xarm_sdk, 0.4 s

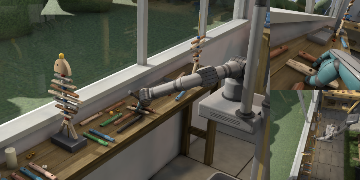R 481 282 15, 52 6 -85, 11 -99 0, 19, tips 13 18 105, 13 62 106, 5 37 62. Base. Camera -639 1666 957, 58 -70 -42, -77 -64 0
arm.set_servo_cartesian([480.9, 282.4, 15.2, 179.9, -31.8, 6.6])
arm.set_gripper_position(198)
arm.move_thumb(12.5, 17.8, 104.7)
arm.move_index(13.0, 61.7, 105.7)
arm.move_middle(5.1, 36.6, 62.1)
base.move(0.0, 0.0, 0.0)

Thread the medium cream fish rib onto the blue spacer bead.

arm.set_servo_cartesian([482.8, 282.6, 12.4, 179.9, -31.8, 6.7])
arm.set_gripper_position(110)
arm.move_thumb(12.6, 23.8, 104.7)
arm.move_index(13.0, 55.7, 105.7)
arm.move_middle(5.1, 36.7, 62.2)
